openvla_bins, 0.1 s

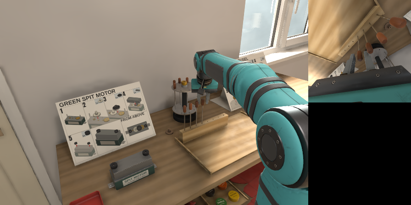R 234 -7 963, 11 71 69, -99 0 16, 27. Base. Camera 651, -8 -89 -46

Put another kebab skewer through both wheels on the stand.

128 128 128 128 128 128 0 128 128 128
